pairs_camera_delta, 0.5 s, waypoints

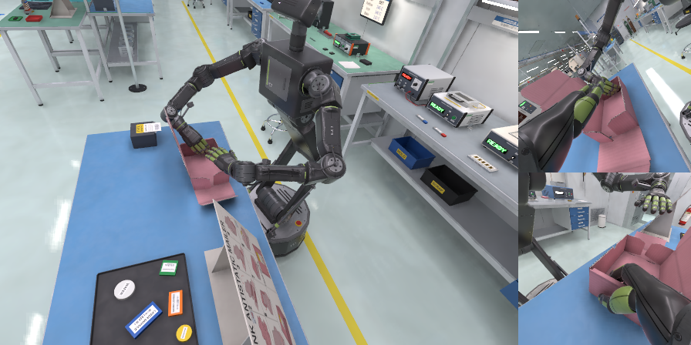R -265 -128 1330, 37 49 79, 60 51 -61, 6, tips 16 47 123, 20 69 126, 4 67 124, -12 64 121, -28 67 109. L -132 -2 1078, -27 46 84, 46 83 -31, 30, tips 55 -104 74, 27 -143 97, 4 -154 102, -18 -145 98, -40 -123 85. Base. Camera 855, 8 -73 -67

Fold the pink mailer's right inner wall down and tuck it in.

R: position x=-15 y=+5 z=+11 rotation rx=+3.1 ry=-2.9 rz=-7.9 grip=-6 thumb thumb_x=-1 thumb_y=+7 thumb_z=-3 index index_x=+1 index_y=-6 index_z=-1 middle middle_x=+0 middle_y=+0 middle_z=+0 ring ring_x=+0 ring_y=+0 ring_z=+0 little little_x=+0 little_y=-1 little_z=+0 | L: position x=-1 y=+1 z=+0 grip=-1 index index_x=+1 index_y=-1 index_z=+0 middle middle_x=+0 middle_y=+1 middle_z=+0 little little_x=+0 little_y=+0 little_z=+0 | base forward=+0 left=+0 turn_left=+0.0
